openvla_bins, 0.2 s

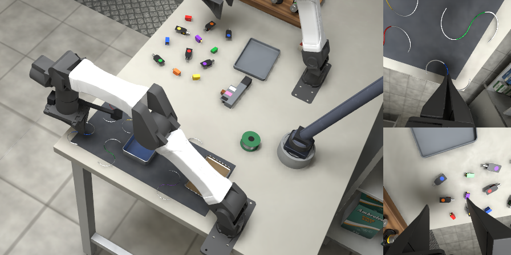R 105 -373 1652, -11 60 79, -50 66 -56, 75. L -299 9 1426, -20 54 82, -32 75 -57, 1. Camera 1231, 12 -57 -81

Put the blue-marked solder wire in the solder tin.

128 128 128 128 128 128 255 130 114 111 136 119 136 0
